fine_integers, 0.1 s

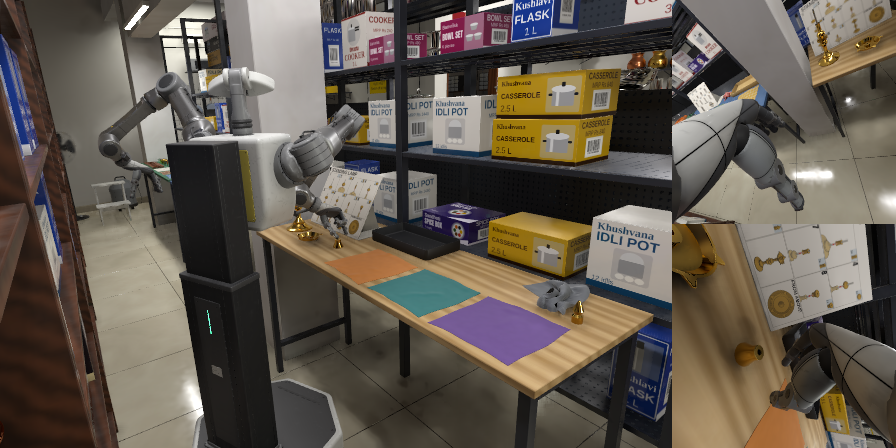R 467 -65 71, -2 -55 -84, 99 -10 4, 28, tips 14 20 134, 17 82 136, 7 47 80, -11 44 71. L 100 652 269, 0 0 -100, -100 0 0, 104, tips 9 10 133, 25 -112 135, 7 -113 135, -11 -113 131. Base. Camera -915 -985 597, 79 54 -28, 55 -83 -6
46678,-6523,7096,19953,17771,-5531,2799,1358,2030,13430,1650,8164,13567,700,4734,8017,-1084,4351,7149,9985,65175,26940,22197,-22194,-6,10370,877,987,13310,2492,-11248,13484,652,-11252,13532,-1134,-11315,13132,0,0,0

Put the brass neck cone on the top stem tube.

47030,-5892,7103,18724,17852,-5854,2801,1420,2027,13432,1652,8169,13565,618,4666,8050,-1084,4301,7110,9978,65201,26945,22188,-22187,13,10370,877,986,13311,2492,-11248,13484,652,-11252,13532,-1134,-11315,13132,5,4,1
